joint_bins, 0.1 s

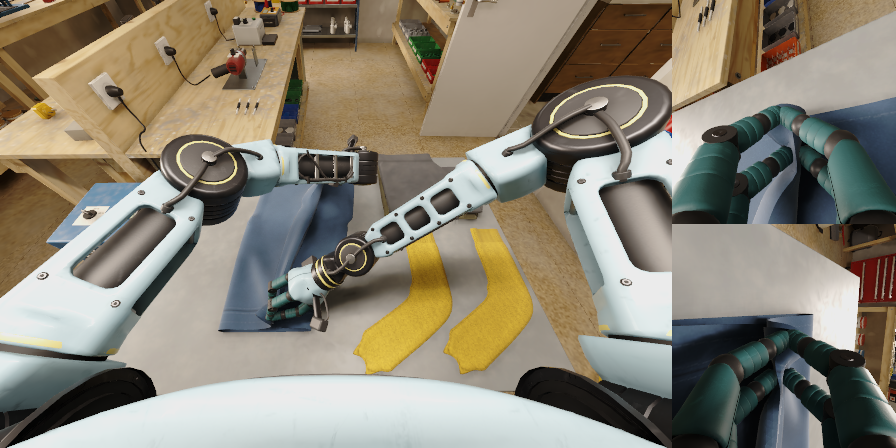R joints 105 13 -129 122 -35 2 129, 251 124 186, -24 74 -63, 0 65 76, 0, tips 19 -1 131, 19 7 134, -19 4 131, -19 -12 130. L joints 91 -9 -121 56 55 -76 155, 653 33 198, 68 41 -61, -1 -82 -57, 0, tips 19 2 131, 19 -7 133, -19 2 128, -19 19 130. Torso joints 693. Base. Head 0 55. Camera 127 0 662, 57 0 -82, 0 -100 0

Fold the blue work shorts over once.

123 134 127 130 113 126 135 0 128 128 128 128 128 128 128 128 128 128 128 128 122 125 130 123 117 125 126 0 128 128 128 128 128 128 128 128 128 128 128 128 129 128 128 128 128 128
